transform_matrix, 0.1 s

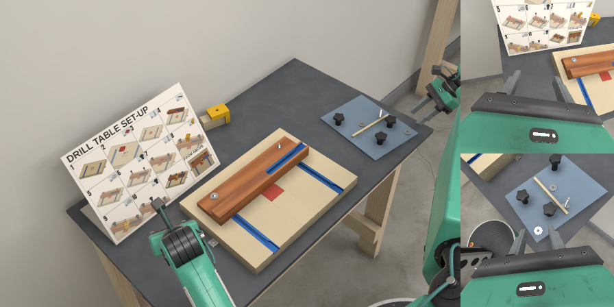R 210 -556 898, 58 33 -74, 49 -87 0, 46. L 719 184 1019, 53 -52 -67, -71 -70 -2, 70. Base. Camera 251 758 2013, 31 -62 -72, -93 -37 -7
right matrix: 0.648 0.489 0.584 0.210 0.360 -0.872 0.331 -0.556 0.671 -0.004 -0.741 0.898; gripper: 0.046
left matrix: 0.457 -0.714 0.531 0.719 -0.488 -0.700 -0.522 0.184 0.744 -0.020 -0.668 1.019; gripper: 0.070
base: 0.000 0.000 0.000

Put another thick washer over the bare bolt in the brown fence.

right matrix: 0.648 0.489 0.584 0.212 0.360 -0.872 0.331 -0.554 0.671 -0.004 -0.741 0.892
